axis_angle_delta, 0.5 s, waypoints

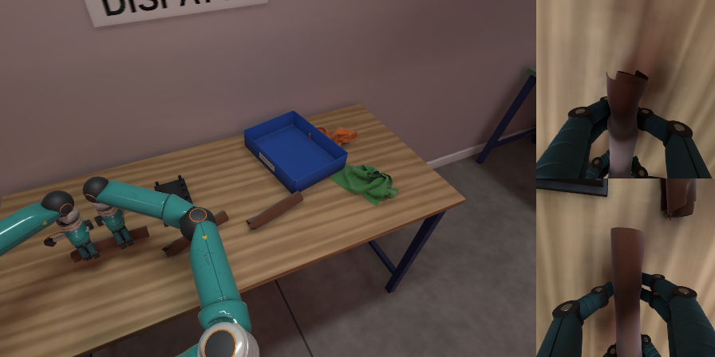R 595 -35 67, 0 -1 -100, -99 -16 0, 25, tips 0 -21 145, 12 22 147, -12 21 147. L 580 66 66, -1 0 -100, 99 16 -1, 0, tips 0 9 141, 12 -4 143, -12 -10 145. Base. Camera -136 -221 977, 63 -28 -72, -39 -92 1

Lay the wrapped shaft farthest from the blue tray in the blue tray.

right position: -0.6 -0.4 3.8; rotation: 0.01 -0.01 -1.00 4.7; gripper: 1.1; thumb: 0.0 3.2 -1.7; index: 0.0 -2.7 -1.1; middle: 0.0 -2.6 -1.0
left position: -0.1 -0.4 3.7; rotation: -0.10 -0.05 -0.99 3.8; thumb: 0.0 -2.0 -1.0; index: 0.0 1.6 -0.8; middle: 0.0 2.1 -1.0
base: 0.0 0.0 0.0
